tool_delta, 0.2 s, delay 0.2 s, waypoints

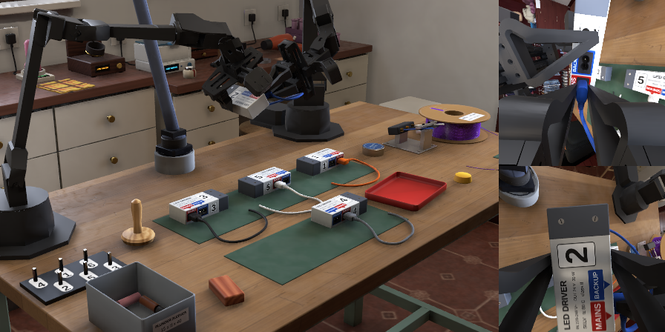R -19 403 1527, 18 82 54, 71 -49 51, 59. L 43 381 1508, -71 47 -52, 35 88 32, 11. Camera 606, 0 35 94, 100 0 0

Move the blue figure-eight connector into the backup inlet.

R503498501500500499501 L501500499500500500491
